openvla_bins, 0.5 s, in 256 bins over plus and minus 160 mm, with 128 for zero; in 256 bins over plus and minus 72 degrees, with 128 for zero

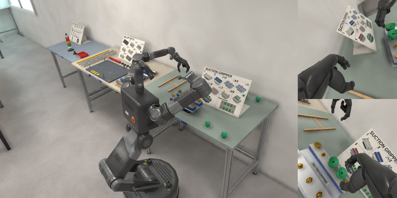R 371 -56 1934, 13 83 54, 47 -53 70, 55, tips 15 12 124, 24 81 125, 6 82 125, -10 40 65, -21 39 59. L 314 -255 2172, 11 83 55, -97 -4 26, 47, tips 15 -16 124, 24 -77 125, 6 -77 125, -10 -41 66, -22 -40 59. Base. Camera 2066, -11 -83 -55

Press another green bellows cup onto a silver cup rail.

151 193 54 128 128 129 146 128 128 128 128 128 128 128 128 128 128 128 129 128 128 128 128 128 127 128 128 128 124 128 128 128 128 128 128 128 128 128 128 128 128 128 128 128 128 128 128
